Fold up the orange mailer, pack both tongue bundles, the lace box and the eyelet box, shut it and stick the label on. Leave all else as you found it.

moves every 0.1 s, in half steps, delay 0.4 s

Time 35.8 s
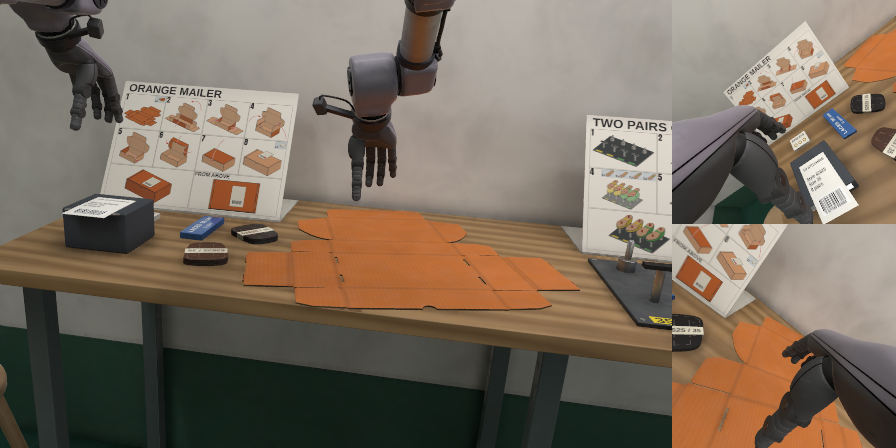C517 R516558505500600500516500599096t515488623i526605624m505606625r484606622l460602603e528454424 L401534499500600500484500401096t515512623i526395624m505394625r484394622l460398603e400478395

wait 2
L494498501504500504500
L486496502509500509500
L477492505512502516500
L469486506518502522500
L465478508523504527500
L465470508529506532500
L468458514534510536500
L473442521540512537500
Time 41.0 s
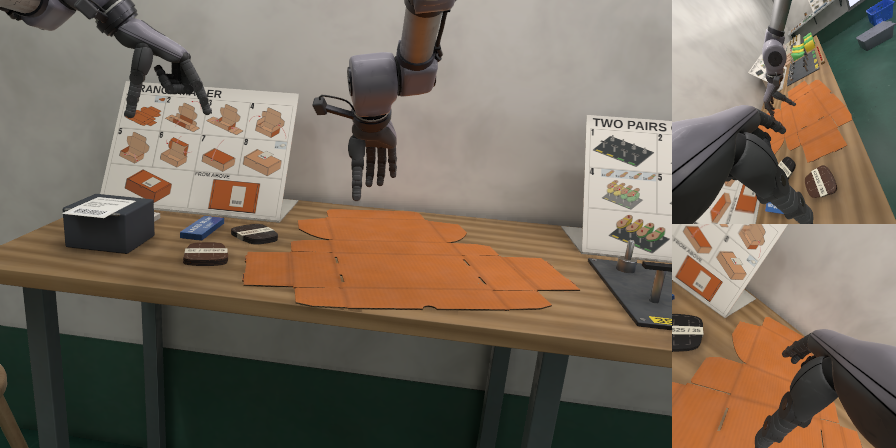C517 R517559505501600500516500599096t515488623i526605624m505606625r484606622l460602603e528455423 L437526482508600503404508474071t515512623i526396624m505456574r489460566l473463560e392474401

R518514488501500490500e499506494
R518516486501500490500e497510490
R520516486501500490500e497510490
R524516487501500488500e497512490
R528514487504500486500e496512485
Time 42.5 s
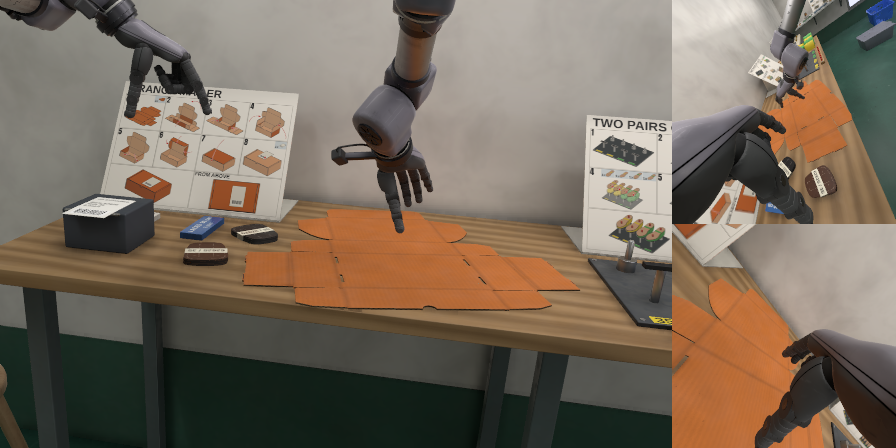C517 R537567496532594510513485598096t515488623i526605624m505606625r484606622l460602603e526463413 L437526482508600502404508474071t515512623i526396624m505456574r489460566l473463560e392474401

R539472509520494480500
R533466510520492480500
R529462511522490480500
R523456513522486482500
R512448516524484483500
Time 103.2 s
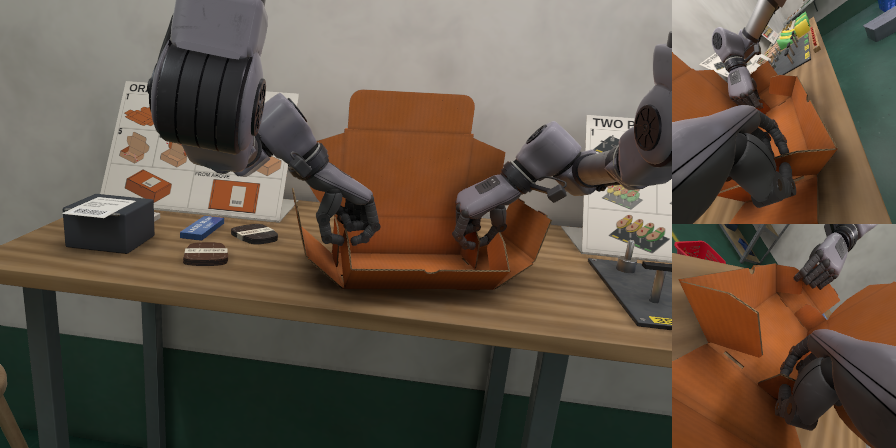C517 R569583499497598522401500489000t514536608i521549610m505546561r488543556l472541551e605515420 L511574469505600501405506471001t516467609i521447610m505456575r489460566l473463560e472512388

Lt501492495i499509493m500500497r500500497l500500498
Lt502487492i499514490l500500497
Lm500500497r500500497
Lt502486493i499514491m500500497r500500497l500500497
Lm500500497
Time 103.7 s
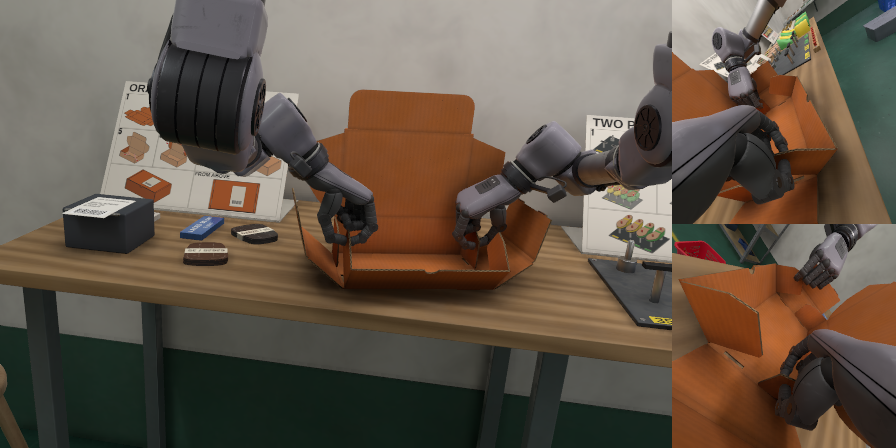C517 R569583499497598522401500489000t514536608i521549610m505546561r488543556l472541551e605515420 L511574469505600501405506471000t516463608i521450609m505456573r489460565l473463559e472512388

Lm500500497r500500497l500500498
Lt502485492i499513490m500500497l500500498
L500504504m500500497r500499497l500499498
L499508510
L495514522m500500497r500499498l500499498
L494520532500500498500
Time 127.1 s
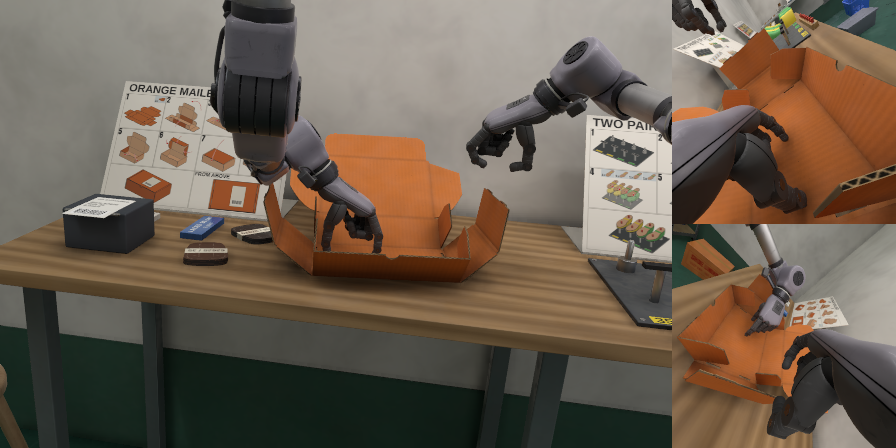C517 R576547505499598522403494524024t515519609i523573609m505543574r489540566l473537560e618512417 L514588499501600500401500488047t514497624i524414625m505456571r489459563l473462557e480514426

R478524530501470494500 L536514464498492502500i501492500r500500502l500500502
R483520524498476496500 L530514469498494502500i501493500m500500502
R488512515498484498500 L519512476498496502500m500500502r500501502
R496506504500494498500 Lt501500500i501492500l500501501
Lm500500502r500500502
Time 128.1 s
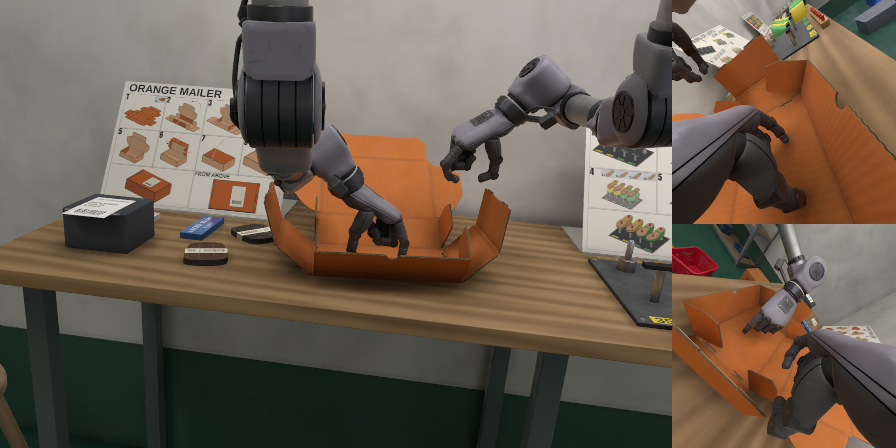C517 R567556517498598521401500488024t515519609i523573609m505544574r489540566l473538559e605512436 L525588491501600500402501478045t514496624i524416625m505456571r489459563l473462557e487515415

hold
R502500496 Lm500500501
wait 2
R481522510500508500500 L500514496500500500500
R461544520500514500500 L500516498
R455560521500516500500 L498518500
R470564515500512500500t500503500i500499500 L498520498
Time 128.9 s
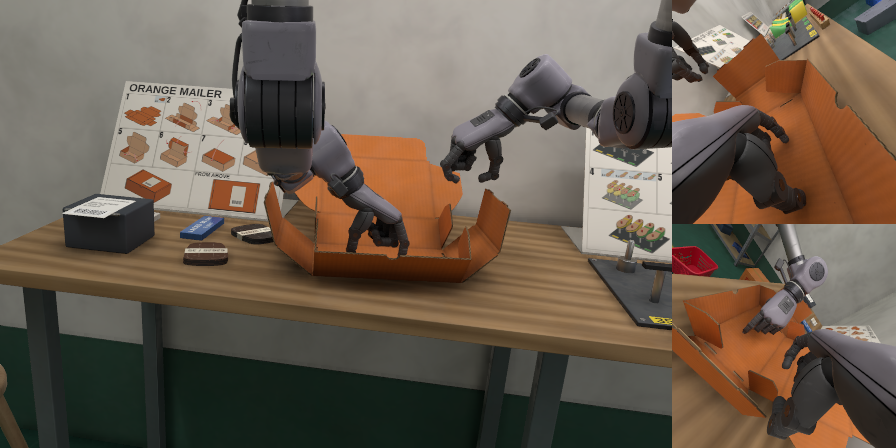C517 R567556516497598521401500488024t515519609i523573609m505544574r489540566l473538559e606512436 L525588491501600500402501478046t514496624i524415625m505456573r489459565l473462558e487515415

R485562506t500506500i499495500 L498522496
R496550502
R500528500i499495500
Ri499495500
hold
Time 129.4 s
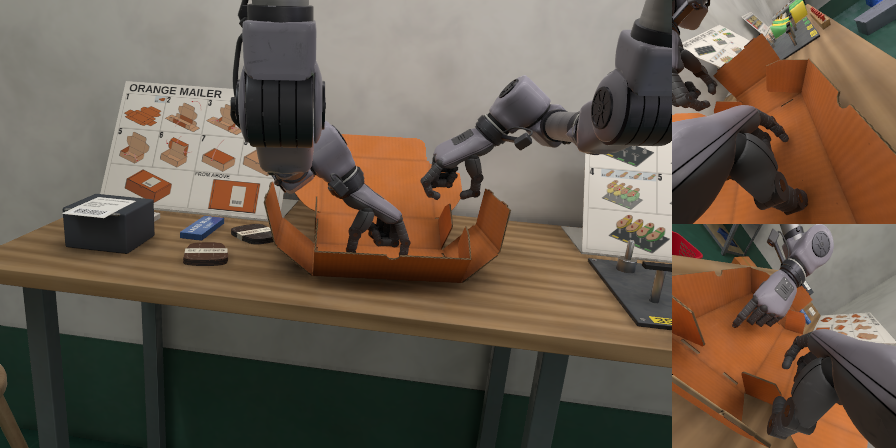C517 R559569521499598520400500498023t515521609i523572609m505544574r489540566l473538559e598512438 L525588491501600500402501478048t516498624i524413625m505456573r489459565l473462558e487515416

R502500498t500501500i500496500
Rt500503500i500495500
Rt500503500i500495500
Rt500504500i500495500
Rt500504500i500495500
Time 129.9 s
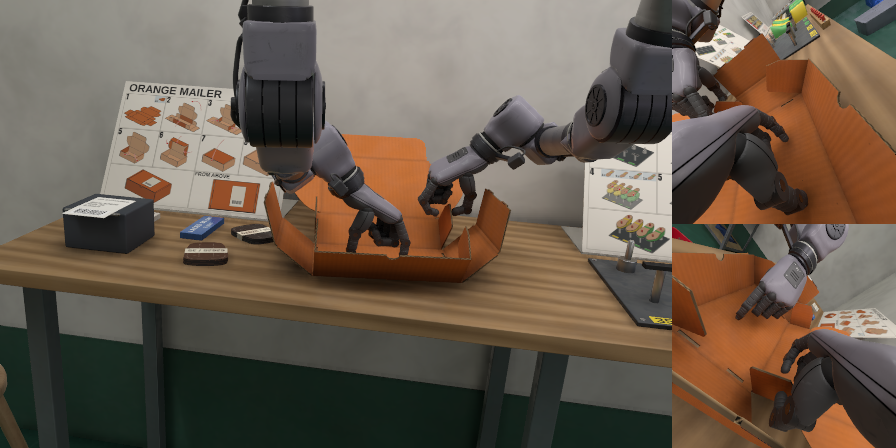C517 R559574521499598521400500498014t515525609i522564609m505544574r489540566l473538559e598512439 L525588491501600500402501478048t516498624i524413625m505456573r489459565l473462558e487515416

Rt500504500i500495500
Rt500504500i500495500
Rt500504500i500495500
Rt500504500i500495500
Rt500504500
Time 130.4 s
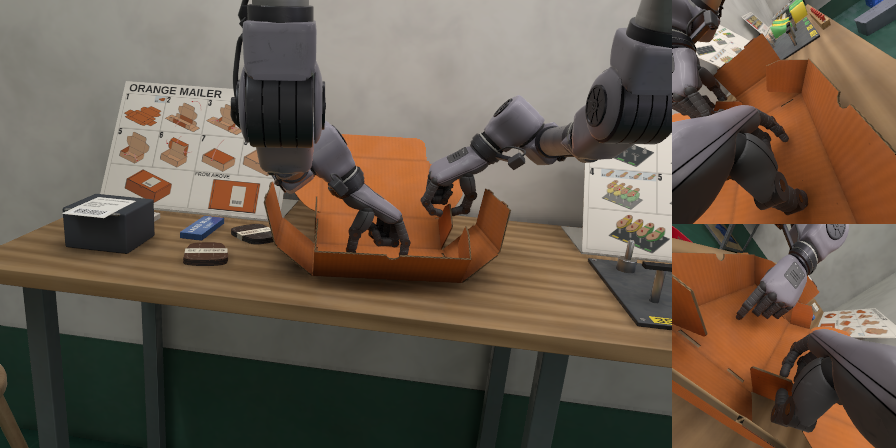C517 R559574521499598521400500498005t516530609i522557610m505544574r489540566l473538559e598512439 L525588491501600500402501478048t516498624i524413625m505456573r489459565l473462558e487515416

Rt500505500
Rt501505497i500495497m500500499r500500499l500500499
Rt501510494i499490493m500500497r500500497l500500497
Rt502514491i499486489
Ri499487490m500500497r500500497
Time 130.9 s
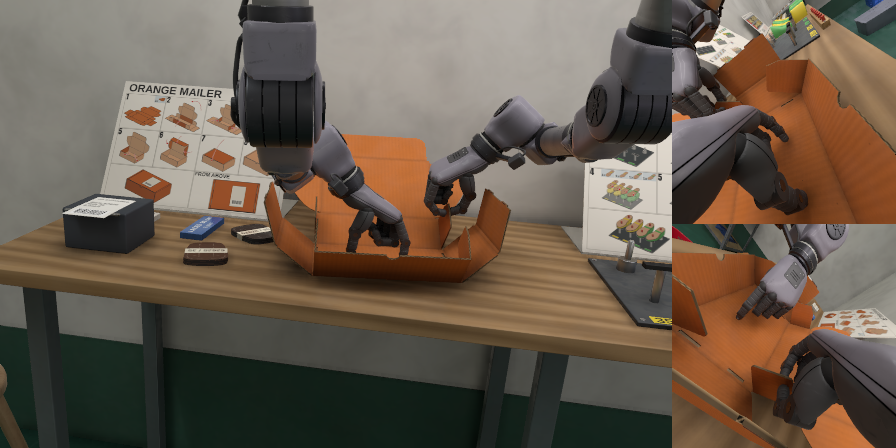C517 R559574521499598521400500498000t515535609i521551610m505544574r489540566l473538559e598512439 L525588491501600500402501478048t516498624i524413625m505456573r489459565l473462558e487515416

Rt502515492i499486490m500500497r500500497l500500498
Rm500500497l500500498
R500498500m500500497r500500497l500500498
R500498502m500500497l500500498
Ri499486489m500500497r500501497l500501498
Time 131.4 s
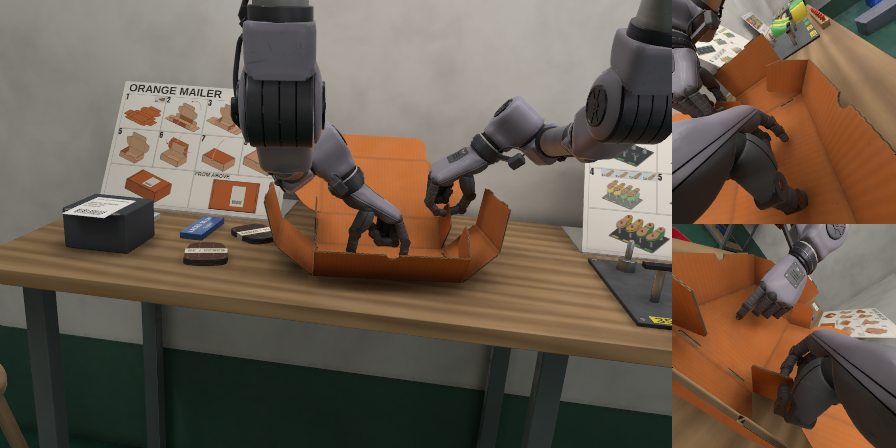C517 R559574521499598521400500499000t515537608i521550610m505544570r489540562l473538556e598512439 L525588491501600500402501478048t516498624i524413625m505456573r489459565l473462558e487515416

hold
Rm500500497r500501498l500501498
hold
R501500492
R500500482m500501499r500501499l500501499
R498504468
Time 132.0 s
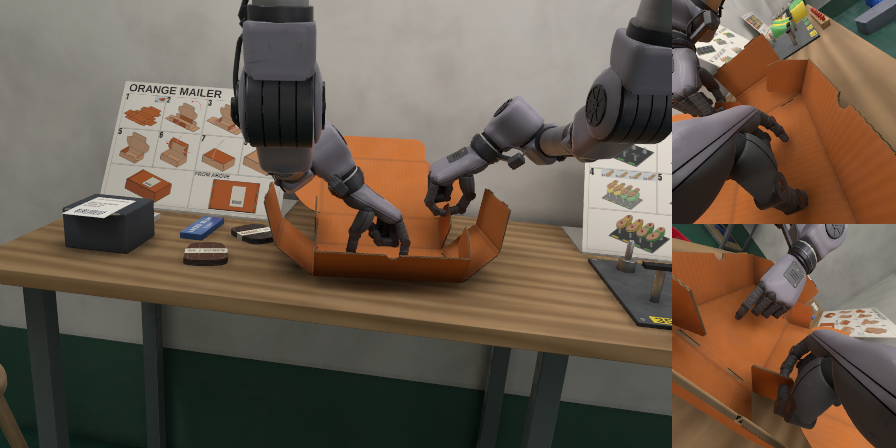C517 R559574521499598521400500499000t515536609i521550610m505544565r488541558l473538553e598511439 L525588491501600500402501478048t516498624i524413625m505456573r489459565l473462558e487515416

R497512455
R498520449
R496528447
R496534451
R497536459
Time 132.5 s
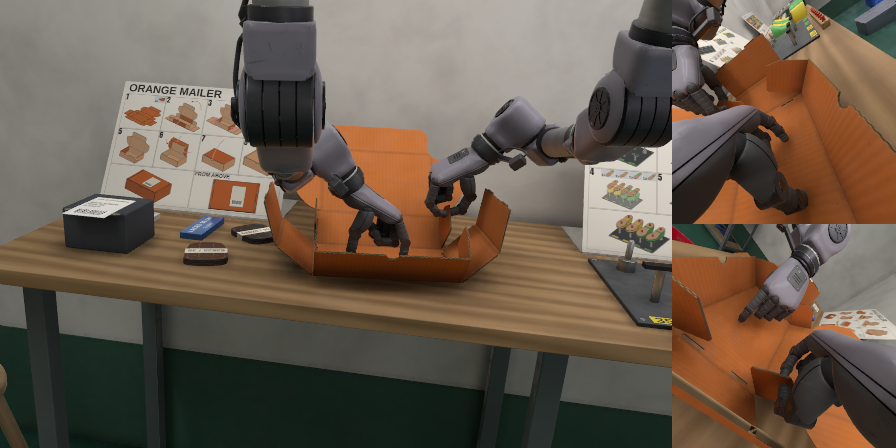C517 R559574517499598521400500499000t515537608i521550610m505545563r488542556l472540551e598513433 L525588491501600500402501479048t516498624i524414625m505456573r489459565l473462558e487515416

R499534470
R498528480
R499522488
hold
hold
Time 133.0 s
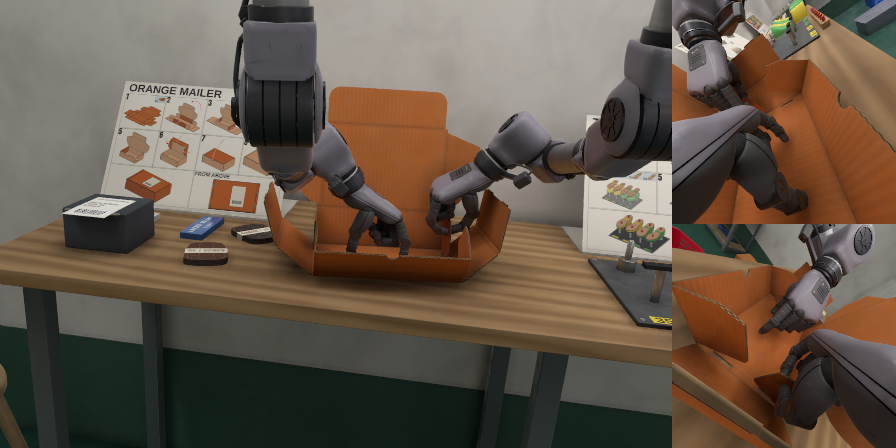C517 R558581506499598521400500499000t515536608i521550610m505545563r488542556l472540551e597515424 L525588491501600500402501479048t516498624i524414625m505456573r489459565l473462558e487515416

L496500496t499498501
L496476496t499499501r500501501
L498456498t499501500i500496500l500500501
R499516490 L496446500t500499498i500502497m500500501
L490448497t500494493i500506493
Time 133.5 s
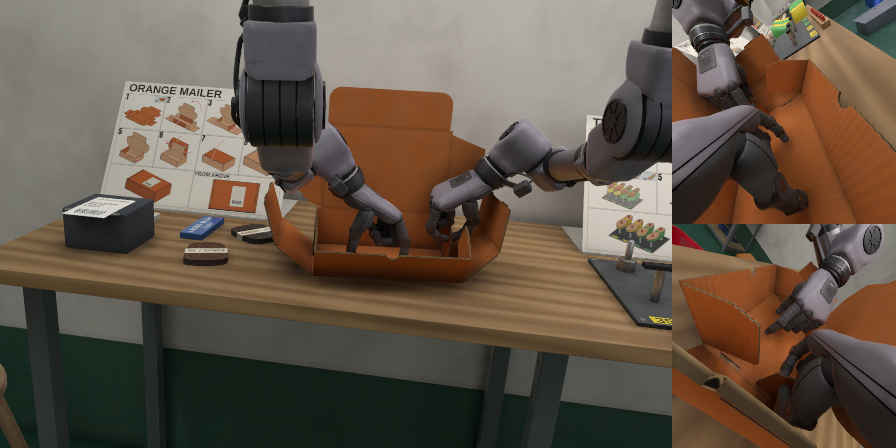C517 R558582505499598522400499499000t515535608i521550609m505545562r488542556l472540551e597515424 L525588491500600500402500479048t516497624i524412625m505456573r489459565l473462558e487515415

L481448494500500498500t500490489i499509489
L465444488500502496500t500489486i499509487
L450440484500504496500t500495498i500503499m500500499
L434446478501504494500t500501500i500499500m500501500
L424460475499504494500t500500497i500502497m500500501
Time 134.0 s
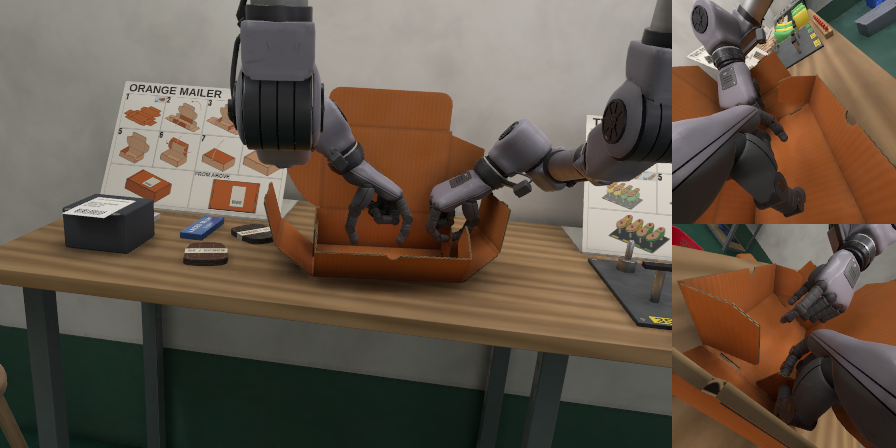C517 R558582505499598522400499499000t515535608i521549609m505545562r488542556l472540551e597515424 L523575491501600501402501478039t515491618i524417618m505456574r489460566l473462559e485516412

L413482470t500498494m500500501
L415508470t500495495i500504496
R501516490 L444536477t500493498i499506499
L473552489t500491500i499508500
L493554495t500490500i499510500
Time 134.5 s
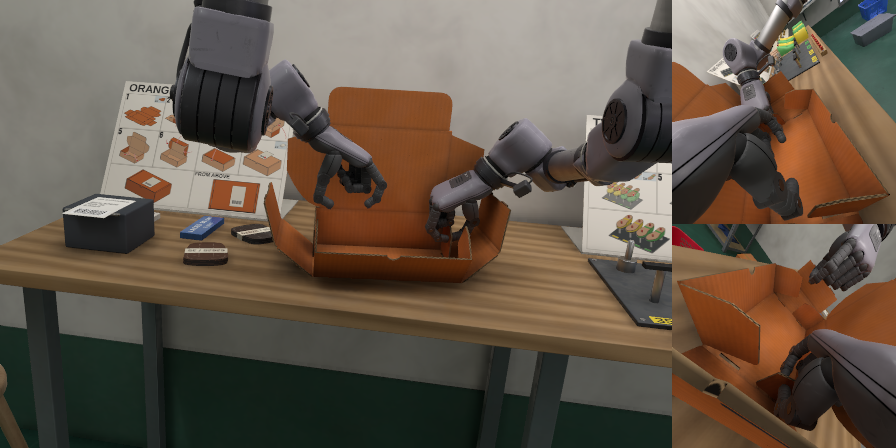C517 R558582505499598521400499499000t515535608i521549609m505545562r488542556l472540551e597515424 L506562486505600501402505481030t515485610i524423610m505457575r489460566l473462559e467514407

L498546496t500498500i500502499m500500499
L500526498t501494498i500505497m500500497r500499498l500500498
Lt500504500i500502500m500500499r500500501l500501500
L500502498t500500501i500503501m500500501r500500501
Lt500499501i500503502l500500501
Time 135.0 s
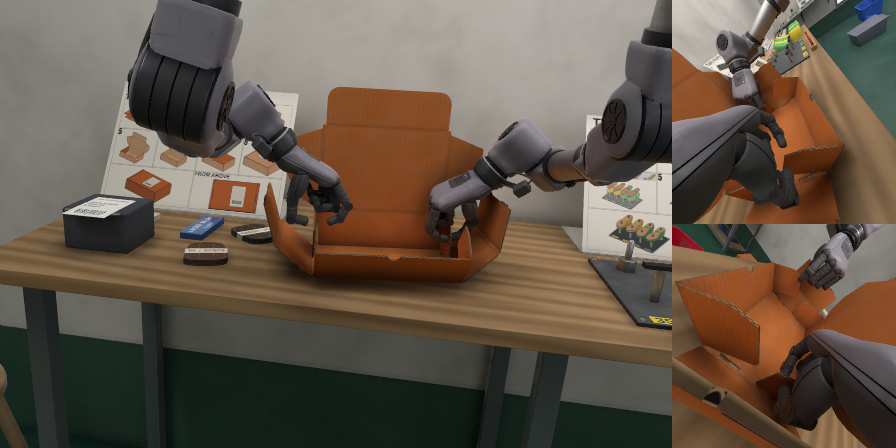C517 R558582505499598521400499499000t515535608i521549609m505545562r488542556l472540551e597515424 L498574483506600501402506481014t515474608i523433609m505457575r489460566l473462559e462513405

Li500504500
Lt500496500i500505500
Lt500496500i500505500
Li500505500
Lt500497500i500505500
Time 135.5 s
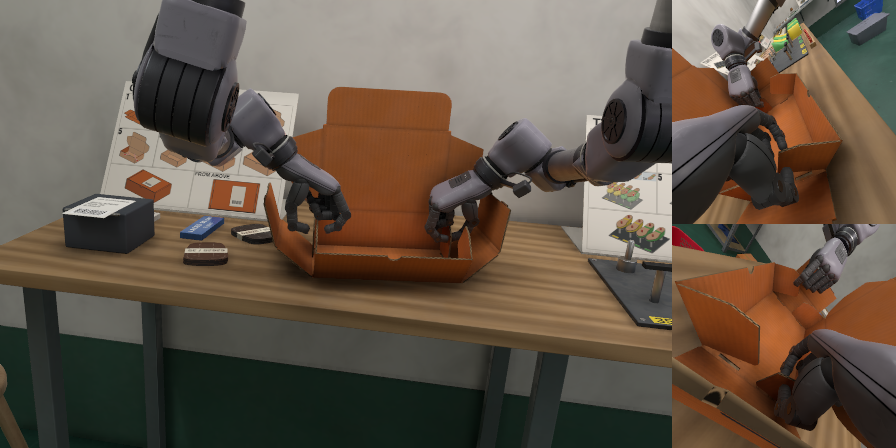C517 R558582505499598521400499499000t515535608i521549609m505545562r488542556l472540551e597515424 L498575483505600501402505481011t516473609i522438610m505457574r489460566l473462559e463513405

Rt504516493r500501499l500501500 Lt500497500i500505500
Lt500496500i500505500
Lt500496500i500505500
Lt500495500
Lt500495500
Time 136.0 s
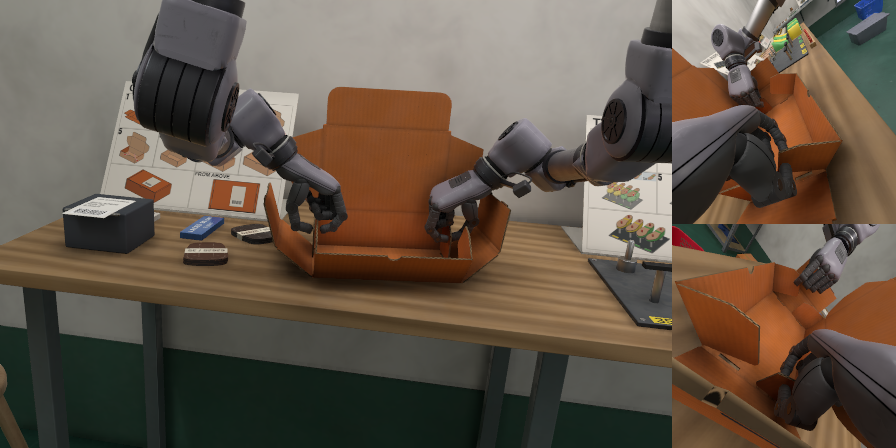C517 R558582505499598521400499499000t515535608i521549609m505545562r488542556l472540551e597515424 L498575483505600501402505481002t516468609i522445610m505457574r489460566l473462559e463513405

Lt500498498i500503498
Lt501493495i500508494m500500497r500500497l500500498
Lt502488492i499513490
Lt502486493i499513491m500500497r500500497l500500497
Lm500500497r500500497
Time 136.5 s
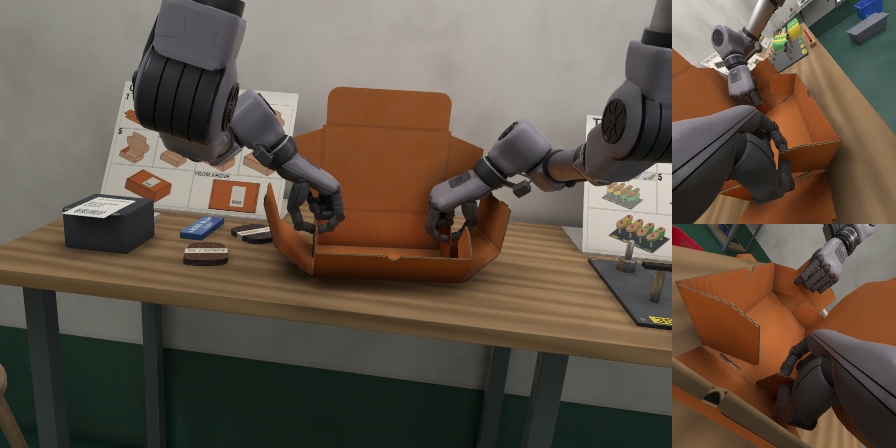C517 R558582505499598521400499499000t515535608i521549609m505545562r488543555l472541551e597515424 L498575483505600501402505481000t516463609i521449610m505457574r489460566l473462559e463513405

Lt502486493i499513491m500500497r500500497l500500498
Lm500500497r500500497l500500498
Lm500500497r500500497l500500498
hold
Lm500500497r500499497l500499498
L498500498
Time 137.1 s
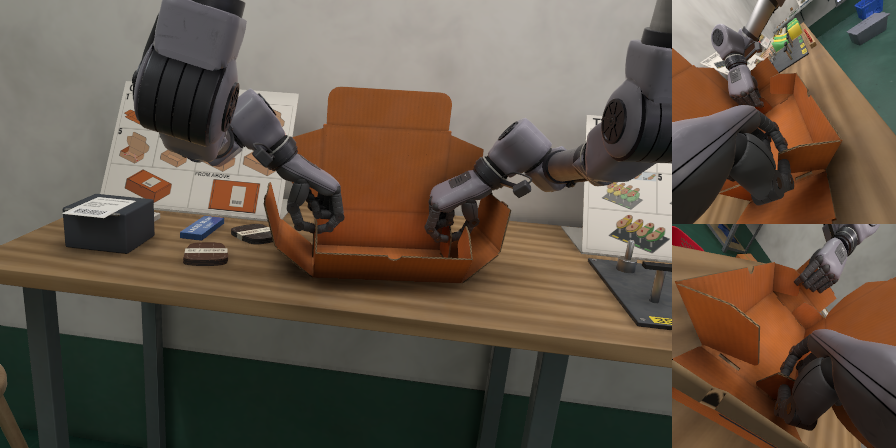C517 R558582505499598521400499499000t515535608i521549609m505545562r488543555l472541551e597515424 L498575483505600501402505481000t516463608i521450609m505456569r489460561l473462556e463513405

L496500498m500500497l500499498
Lm500499498r500499499
hold
Lm500499499r500498499l500499499
hold
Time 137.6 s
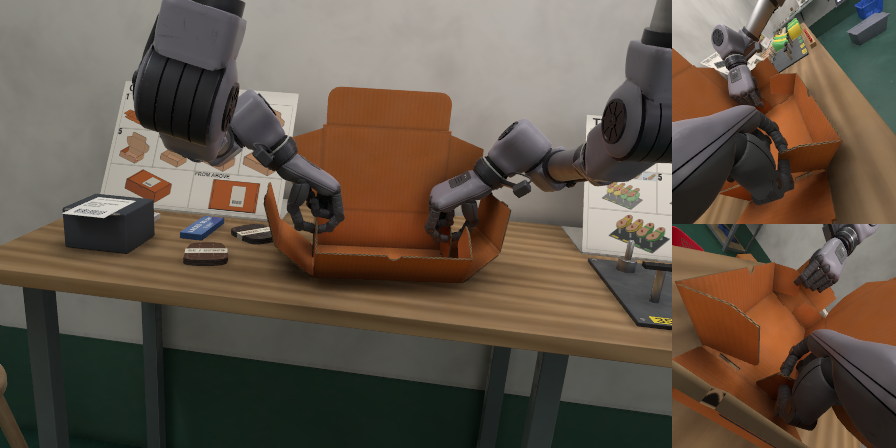C517 R558582505499598521400499499000t515535608i521549609m505545562r488543555l472541551e597515424 L498575483505600501402505481000t516463608i521450609m505456565r488459557l473461553e463513405

L500502498
L500508498500498500500
L499514506500496500500
L496522518500498498500
L495526524499500494500
R503516492 L497524522497500490500
L496520518495500487500
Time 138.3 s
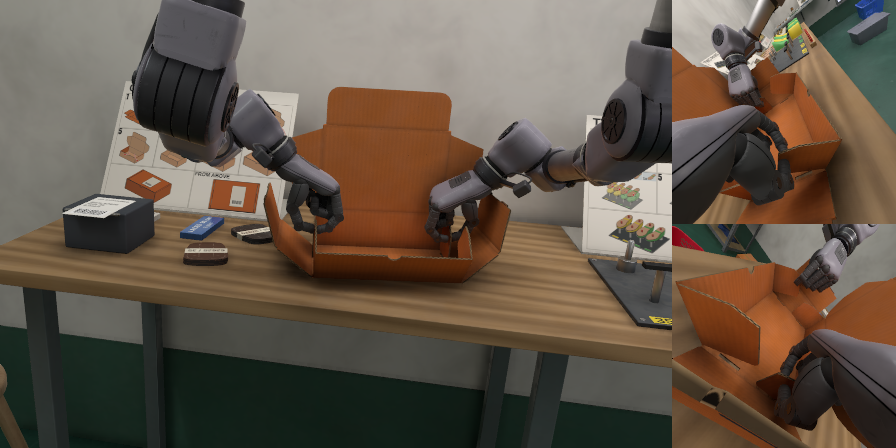C517 R558582505499598521400499499000t515535608i521549609m505545562r488543555l472541551e597515424 L498575484506600501402506480000t516463608i521450609m505455563r488457556l472460551e463513406

L496522520493500487500
L496526518495500489500
L496528514
L498522504
Rt505517492i499487491 L498516500
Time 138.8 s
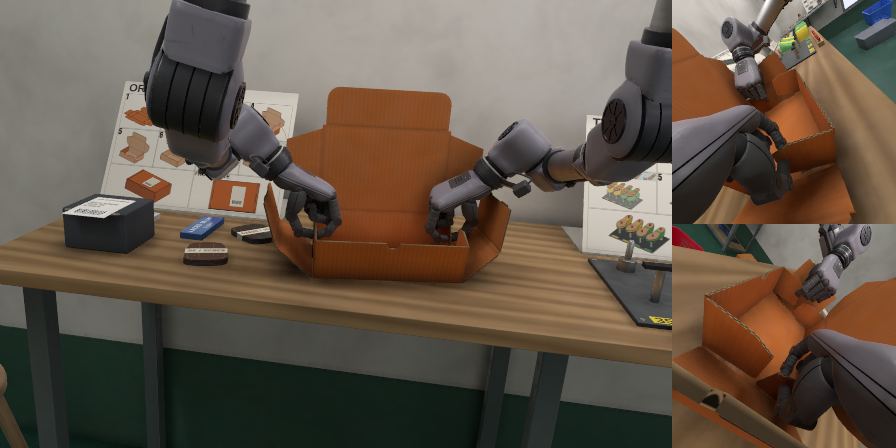C517 R558582505499598522400499499000t515535608i521549609m505545562r488543555l472541551e597515424 L498580490514599498403513479000t515463608i521450609m505455563r488457556l472460551e464513415

hold
hold
R502508496498500500500 L498518496
R500502498500500500500t503513494i499490493 L496520496
Rt501504498i500496498 L497520494
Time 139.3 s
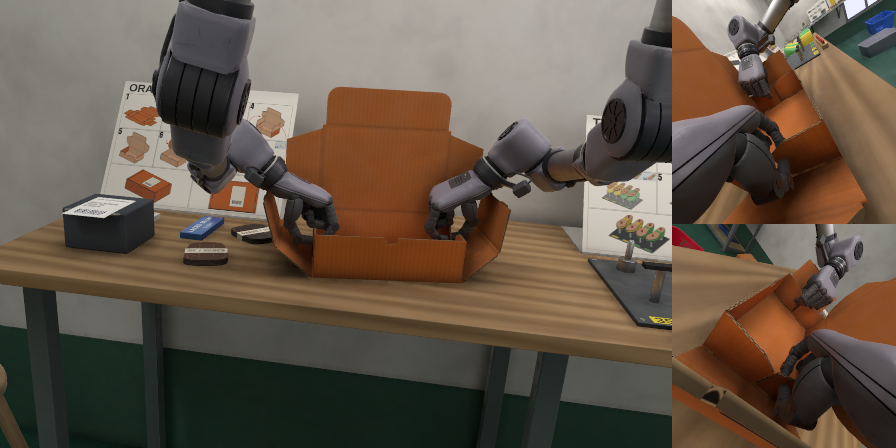C517 R558582505499598521400499499000t515535608i521549609m505545562r488543555l472541551e597515424 L498583492517598498404516479000t515463608i521450609m505455563r488457555l472460551e465513418

Rt500499500i500500499
Ri500501500
Rt500498500
Ri500501500
Rt500496500i500503500
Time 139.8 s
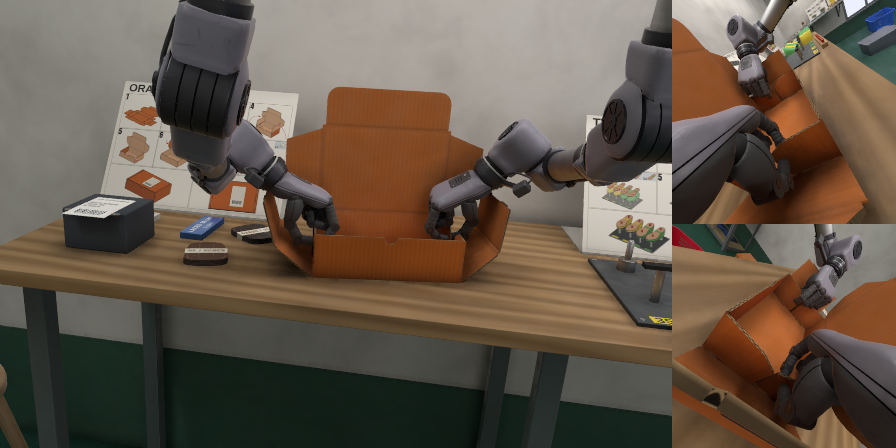C517 R557582505499598522400499499000t515535608i521550609m505545562r488543555l472541551e597515424 L498583493517599500404516479000t515463608i521450609m505455563r488457554l472460551e465513418

Rt500493500i501509500m500500502r500499503l500499502
Rt500491500i501514500m500500505r500497506l501498505
Rt500490501i501515501m500499511r500498507l501498506
Rm500500510r500498506l500498505
Rt500497500m500500509r500500505l500499504
R500502496i500502500m500500509r500500503
R501478492t500497500i500505500m500501510r500500502
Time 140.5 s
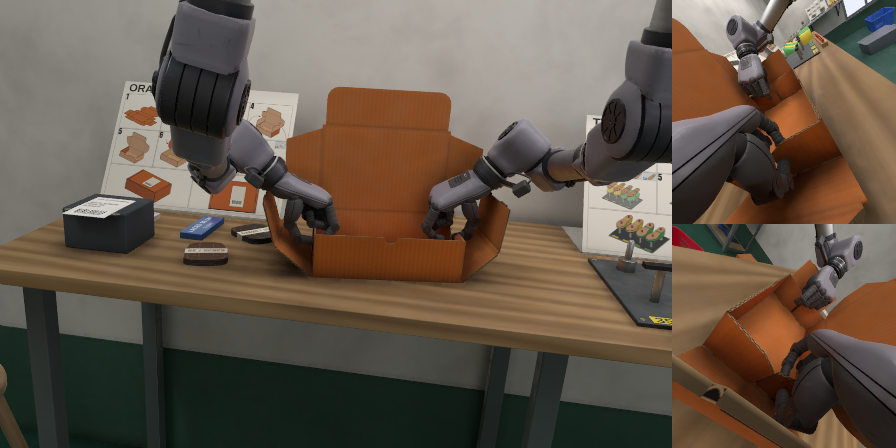C517 R557582505499598522400499499013t515526608i522562609m505545564r488541560l473539554e597515424 L498583493517599500404516479000t515463608i521450609m505455563r488457554l472460551e465513418

R502448486498500502500t500499500i500503500m500501511
R503418474491498507500t501496500i501505500m500501505
R506406464482496512500t501495500i501505500m500500499
R515406461478496514500t500497500m500499496
R526414465478496514500m500499496
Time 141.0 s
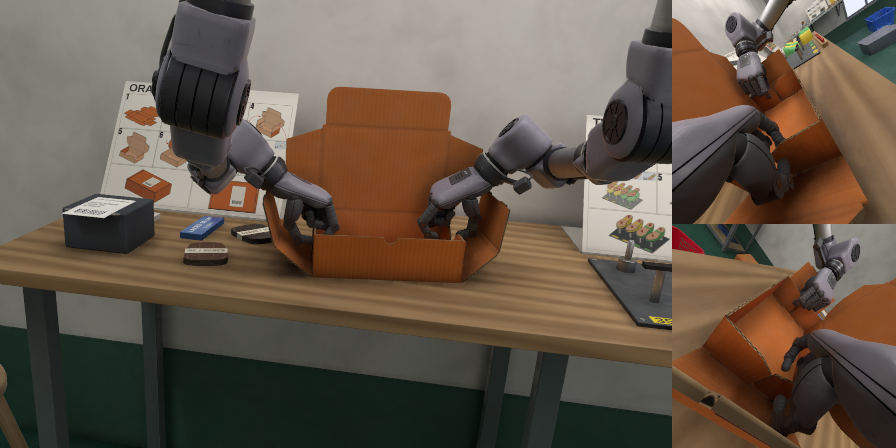C517 R557578504499598522400499499023t515520609i523571610m505544576r489540566l473537559e597515421 L498583493517599500404516479000t515463608i521450609m505455563r488457554l472460551e464513418

R555440478482496512500
R586466492487498509500
R605482500489498507500
R604490504491500505500
R588494504494500503500
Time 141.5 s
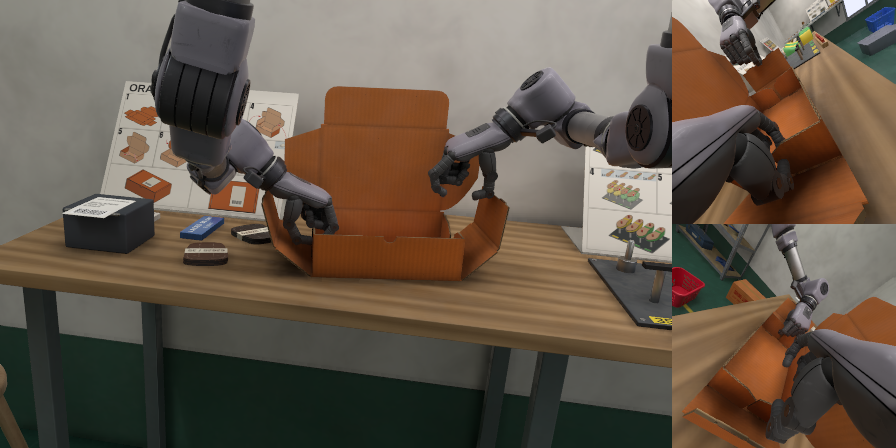C517 R561555495488599508401488497029t515516609i524577610m505543575r489540566l473537559e607515419 L498583493517599500404517479000t515463608i521450609m505455563r488457554l472460551e464513418

R566496502
R536498500498498502500
R512500499
hold
hold
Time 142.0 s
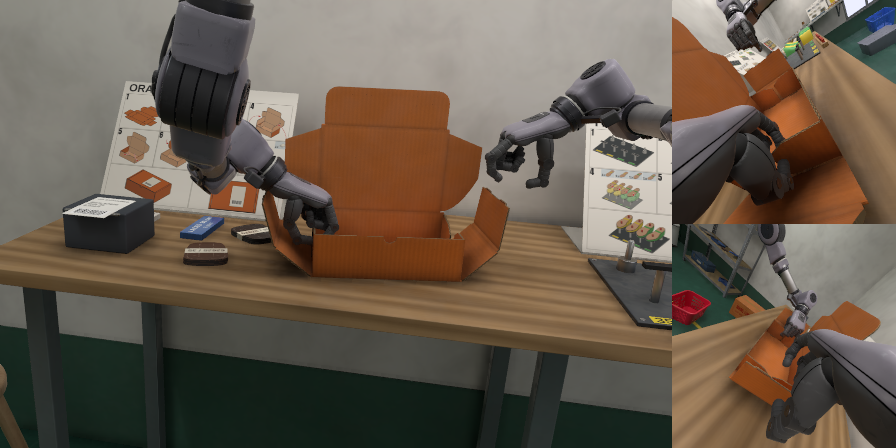C517 R585551495483599500401483497029t515516609i524577610m505543574r489540566l473537559e628509422 L498583493517599500404517479000t515463608i521450609m505455563r488457554l472460551e464513418

hold
hold
hold
R500502498
hold
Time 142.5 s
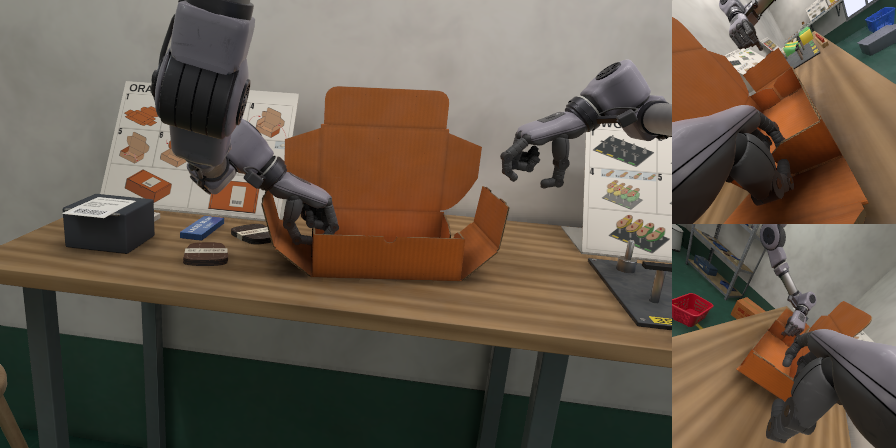C517 R588551495482598499402482497029t515516609i524577610m505543574r489540566l473537559e629508423 L498583493517599500404517479000t515463608i521450609m505455563r488457554l472460551e464513418

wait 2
Rt500499501i500501502m500500501
Rt500496507i500507509m500501511
R500500498t500486514i501517515m500510532
Rt500477513i502522512m500538546
Rt500477506i501517505m500559537
Rm500544518
Ri500505499m500526502
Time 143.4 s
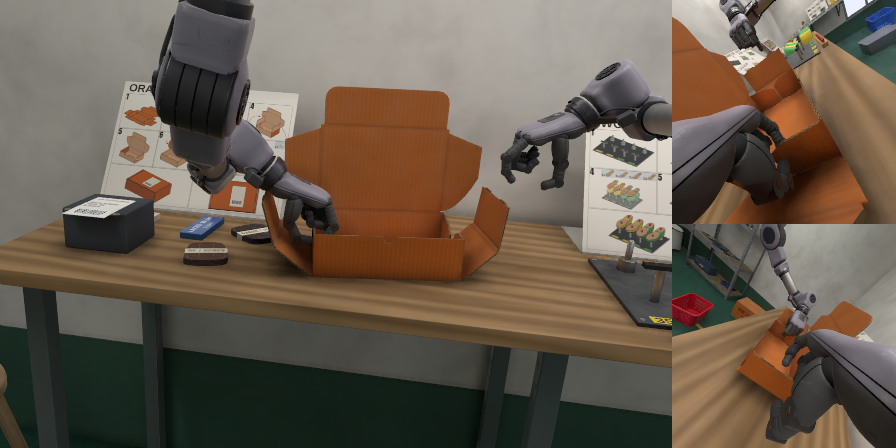C517 R588551495482598499402482497039t515511617i524586620m505544588r489540566l473537559e629508422 L498583493517599500404517479000t515463608i521450609m505455563r488457554l472460551e464513418

Rm500512499
hold
Rm500504500
hold
hold
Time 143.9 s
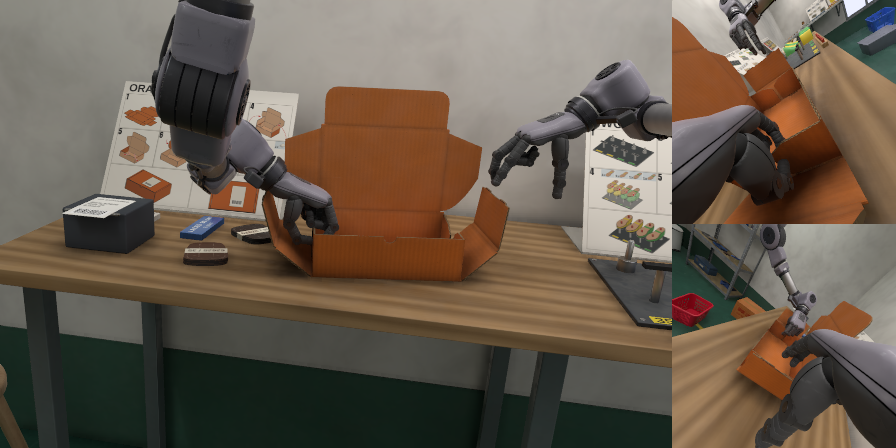C517 R588551495482598499402482497096t515488623i526606624m505602625r489540566l473537559e629508422 L498583493517599500404517479000t515463608i521450609m505455563r488457554l472460551e464513418

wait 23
R524514501t500508502i500498501m500498500
R546530501t500511501i499494501m500494500
R542556501t500513501i499491501m500491500
R522578501500500504500t500512500i499490500m500489500
R502586498499500506500t500511500i499491500m500489500
R494582497501500508500t500511500i499490500m500489500
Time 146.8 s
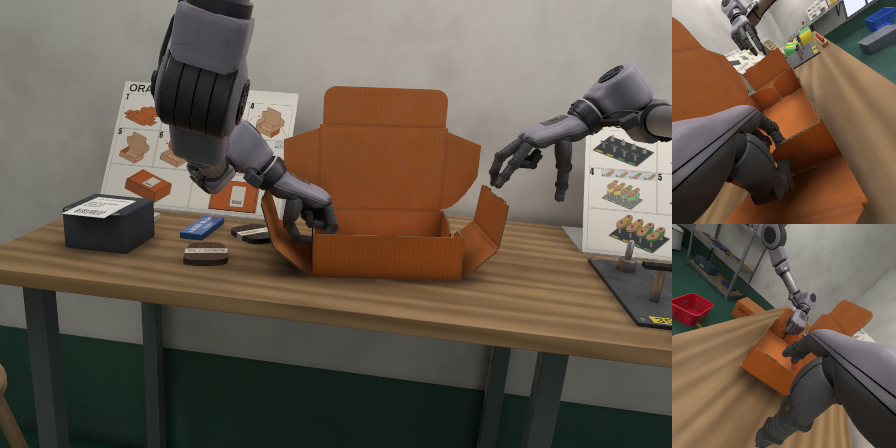C517 R592554495482598499402482497094t515495624i526603625m505604625r489540566l473537559e631507423 L498583493517599500404517479000t515463608i521450609m505455563r488457554l472460551e464513418

R480550496500502518500t500506500i499490500m500489500
R470524497499502528500t500506500i499489500m500489500
R466506498498500532500i500499500m500499500
R462498498500500534500t501514499i500496500m500496500r500500498l500500499
R450494496500500534500t500501500r500500501l500500501
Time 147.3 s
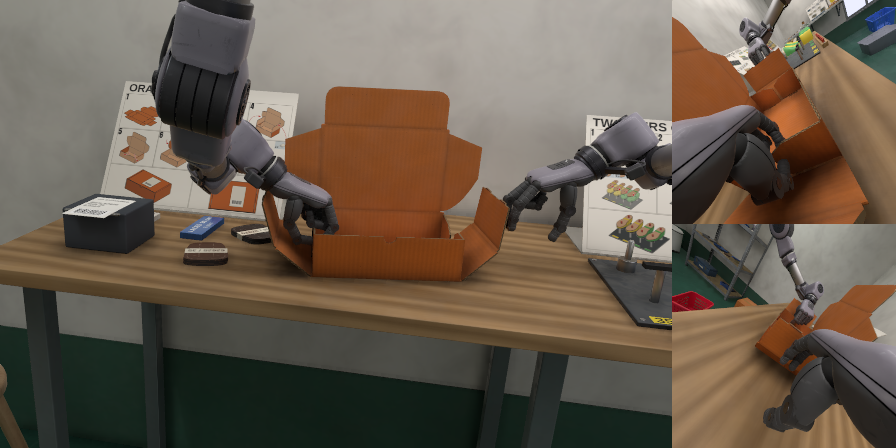C517 R593573495474596499404474497061t515511624i524587625m505587625r489540566l473537559e626509426 L498583493517599500404516479000t515463608i521450609m505455563r488457554l472460551e464513418

R440494493499500530500t500504500i500495500m500495500r500501500l500500499
R424490495498500520500t499494500i500498500m500498500r500500501l500500501
R416486494499500510500t500495500i500501500m500501500
R422490493500500504500
R437498491500500504500
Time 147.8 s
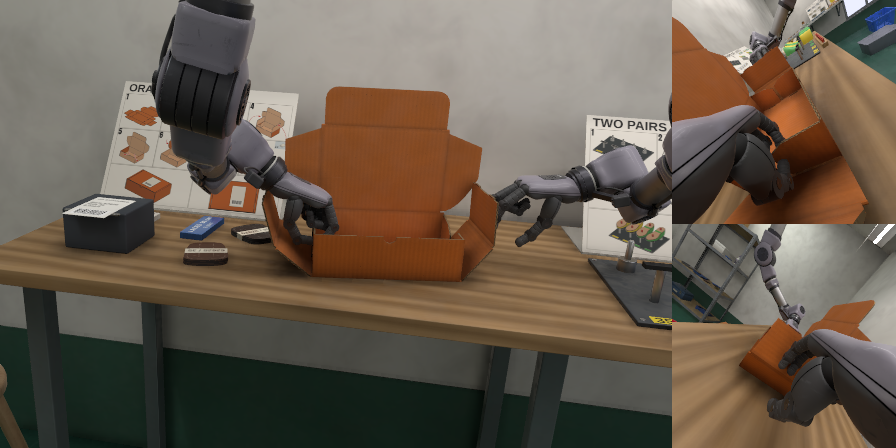C517 R580572495446584499416446497046t515518624i523580625m505579625r489540566l473537559e619510431 L498583493517599500404516479000t515463608i521450609m505455563r488457554l472460551e464513418

R453506490500500498500
R461510491499500492500i500504500
R481508494i500501500
Rm500502501
R500504496500500498500i500499500
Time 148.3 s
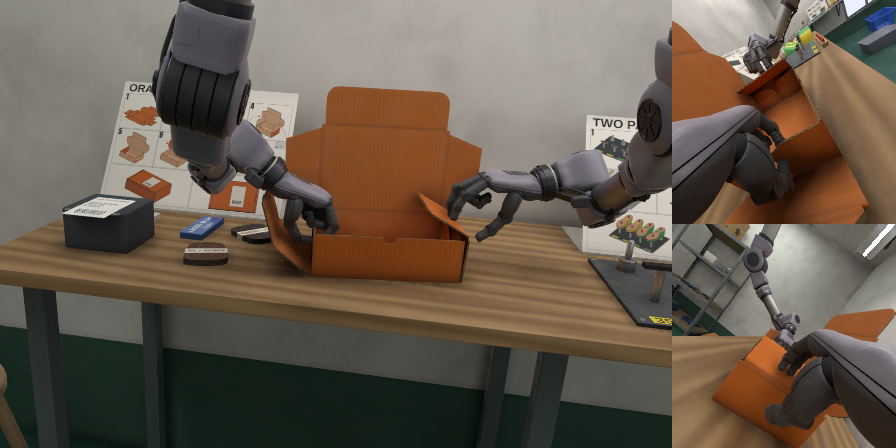C517 R562570494442581498419442497050t515514624i523580625m505578624r489540566l473537560e609513428 L498583493517599500404517479000t515463608i521450609m505455563r488457554l472460551e464513418

Rm500502501
hold
Rt500501500i500498500m500500501
R494508497499500490500t500504500m500499500l500500499
R486512496500500482500t500509500i500496500m500496500r500500498l500500498
